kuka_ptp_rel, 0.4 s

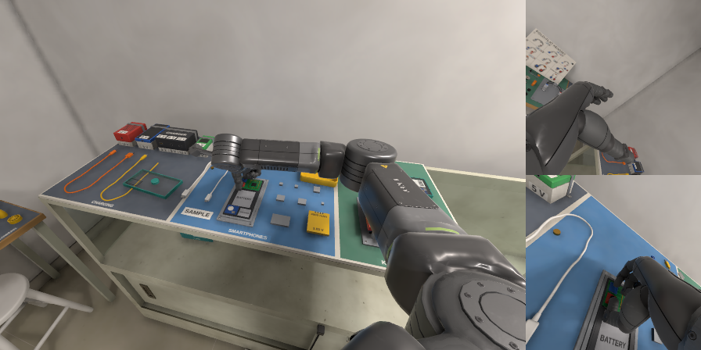R joints 79 41 -83 95 43 -98 99, 545 -267 11, 3 -3 -100, 65 -76 4, 11, tips 16 29 101, 17 66 108, 6 44 74, -10 41 66, -22 39 59. L joints 33 43 35 130 52 -83 94, 407 407 377, 80 -60 0, -59 -80 -5, 96, tips 15 12 123, 21 -106 124, 4 -106 125, -13 -107 122, -28 -104 102. Torso joints 377. Base. Head -32 39. Camera 59 -40 470, 67 -41 -62, -52 -85 0

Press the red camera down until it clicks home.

R: PTP_REL {A1 2.56, A2 0.13, A3 -0.47, A4 1.22, A5 1.83, A6 -1.69, A7 0.10}
R: GRIP(16.9)
R: SET_thumb({thumb_x 1.9, thumb_y -2.0, thumb_z 1.0})
L: PTP_REL {A1 -0.47, A2 -0.15, A3 1.20, A4 0.03, A5 0.69, A6 -0.14, A7 -0.50}
